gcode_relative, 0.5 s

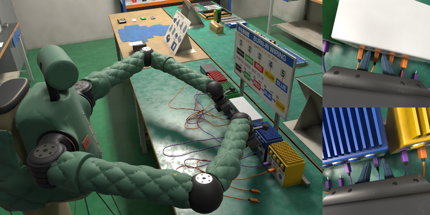R 901 62 50, 42 10 -90, 22 -98 -1, 31. L 839 369 53, 46 10 -88, 22 -97 1, 31. Camera 517 -1076 1024, -3 85 -52, 100 -1 -7

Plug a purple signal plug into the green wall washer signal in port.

T1 G91 G1 X-18.1 Y-28.0 Z29.5 A-0.1 B0.1 C-3.0 S30.8
T2 G91 G1 X-28.6 Y-18.0 Z26.5 A0.0 B0.5 C-1.0 S30.8
